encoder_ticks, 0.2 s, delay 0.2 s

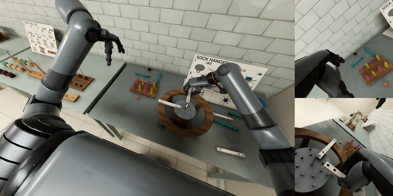R joints 39 37 -30 97 81 -82 -46, 568 -87 960, 1 2 -100, 1 100 2, 11, tips 17 33 124, 25 61 124, 6 61 125, -13 42 56. L joints 16 58 12 132 57 -101 32, 500 339 1158, 0 0 -100, -100 1 0, 96, tips 17 13 122, 29 -106 123, 6 -107 125, -13 -40 67. Torso joints 701. Base. Camera 119 27 1446, 55 20 -81, 35 -94 0
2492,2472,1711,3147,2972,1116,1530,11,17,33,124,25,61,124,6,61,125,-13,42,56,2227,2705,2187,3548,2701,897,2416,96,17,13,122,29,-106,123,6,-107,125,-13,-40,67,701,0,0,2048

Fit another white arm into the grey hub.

2493,2466,1705,3142,2970,1119,1521,0,18,44,120,25,55,123,6,57,123,-13,42,56,2227,2705,2188,3548,2702,897,2415,96,17,13,122,29,-106,124,6,-107,125,-13,-40,67,701,0,0,2048
